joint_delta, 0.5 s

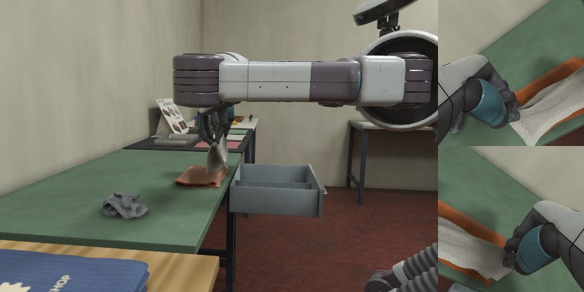R joints 114 45 -77 111 61 -72 46, 764 -85 971, 1 -1 -100, 93 36 1, 0, tips 21 44 154, 30 63 155, 6 63 154. L joints 121 43 -86 123 54 -99 98, 685 104 969, 1 -1 -100, -93 -37 0, 0, tips 22 -44 154, 30 -64 155, 7 -63 156. Torso joints 367. Base. Camera -15 1182 1149, 52 -84 -16, -85 -53 1

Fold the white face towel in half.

R473440467398465559479500t505536485i499475489m501490495 L458510472421444581450500t503463485i498524489m500513493 T498 B500500500
